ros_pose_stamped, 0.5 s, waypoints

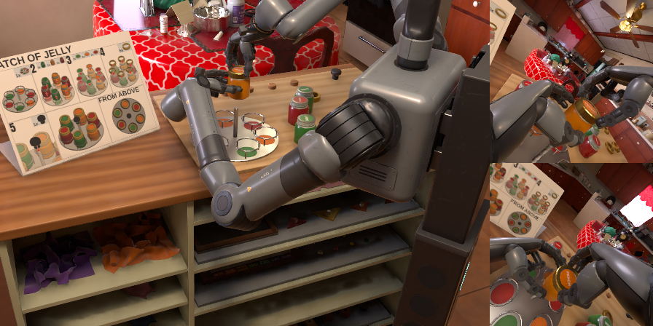R 539 -152 226, 0 0 -100, 92 -40 0, 50, tips 20 16 124, 27 83 125, 6 81 125, -14 42 57. L 554 -126 186, -52 -83 -20, -85 53 0, 60, tips 16 -11 124, 27 -87 125, 6 -87 125, -13 -41 58. Base. Camera -218 1117 870, 42 -73 -54, -85 -52 4
right_pose: {position: {x: 0.5393, y: -0.1521, z: 0.2260}, orientation: {x: 0.838, y: 0.546, z: 0.000, w: 0.000}}
right_gripper: {position: 0.0498}
right_thumb: {thumb_x: 0.0198, thumb_y: 0.0155, thumb_z: 0.1238}
right_index: {index_x: 0.0269, index_y: 0.0831, index_z: 0.1248}
right_middle: {middle_x: 0.0056, middle_y: 0.0806, middle_z: 0.1249}
right_ring: {ring_x: -0.0135, ring_y: 0.0424, ring_z: 0.0569}
left_pose: {position: {x: 0.5535, y: -0.1258, z: 0.1858}, orientation: {x: 0.375, y: -0.678, z: 0.306, w: 0.554}}
left_gripper: {position: 0.0598}
left_thumb: {thumb_x: 0.0161, thumb_y: -0.0108, thumb_z: 0.1237}
left_index: {index_x: 0.0272, index_y: -0.0870, index_z: 0.1252}
left_middle: {middle_x: 0.0056, middle_y: -0.0873, middle_z: 0.1251}
left_ring: {ring_x: -0.0133, ring_y: -0.0407, ring_z: 0.0576}
base: {forward: 0.0000, left: 0.0000, turn_left: 0.000}

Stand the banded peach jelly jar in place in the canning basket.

right_pose: {position: {x: 0.6028, y: -0.1823, z: 0.1724}, orientation: {x: 0.805, y: 0.593, z: 0.001, w: 0.004}}
right_gripper: {position: 0.0350}
right_thumb: {thumb_x: 0.0208, thumb_y: 0.0455, thumb_z: 0.1158}
right_index: {index_x: 0.0259, index_y: 0.0667, index_z: 0.1230}
right_middle: {middle_x: 0.0046, middle_y: 0.0688, middle_z: 0.1222}
right_ring: {ring_x: -0.0133, ring_y: 0.0416, ring_z: 0.0574}
left_pose: {position: {x: 0.5653, y: 0.0095, z: 0.2224}, orientation: {x: 0.436, y: -0.722, z: 0.277, w: 0.461}}
left_gripper: {position: 0.0955}
left_thumb: {thumb_x: 0.0170, thumb_y: 0.0086, thumb_z: 0.1228}
left_index: {index_x: 0.0287, index_y: -0.1036, index_z: 0.1243}
left_middle: {middle_x: 0.0056, middle_y: -0.1034, middle_z: 0.1242}
left_ring: {ring_x: -0.0132, ring_y: -0.0403, ring_z: 0.0660}
